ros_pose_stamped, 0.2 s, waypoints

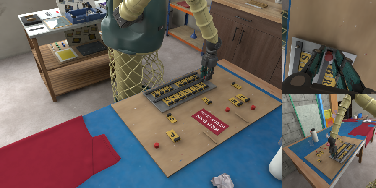R 629 -81 55, 0 0 -100, 96 -29 0, 30. Base. Camera 1056 -1213 845, -50 58 -64, 76 65 0
pose: {position: {x: 0.6294, y: -0.0810, z: 0.0549}, orientation: {x: -0.802, y: -0.597, z: 0.001, w: 0.002}}
gripper: {position: 0.0297}
base: {forward: 0.0000, left: 0.0000, turn_left: 0.000}

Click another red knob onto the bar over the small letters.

pose: {position: {x: 0.6299, y: -0.0807, z: 0.0606}, orientation: {x: -0.805, y: -0.594, z: 0.000, w: 0.003}}
